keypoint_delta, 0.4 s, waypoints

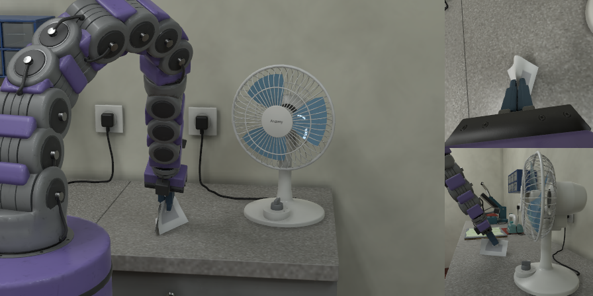R -137 576 1748, -4 86 51, 99 12 -12, 6. Base. Camera 638, 0 24 97, 100 0 0

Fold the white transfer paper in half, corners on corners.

R503502499451481506439492508 B500500500
